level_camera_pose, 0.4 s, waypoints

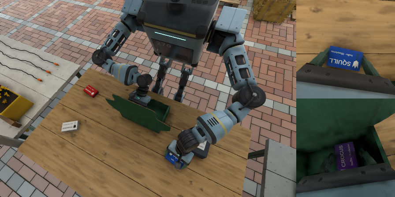R -116 780 341, -28 77 -58, -90 0 44, 76. L 90 806 75, -20 94 -28, -78 1 62, 94. Base. Camera 828, -5 87 49, 100 6 0
R471695335472577442410500544076 L522702269480594472422501562094 B500500500

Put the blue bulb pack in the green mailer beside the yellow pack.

R467677338471577443411500545076 L527682272476594476432501573092
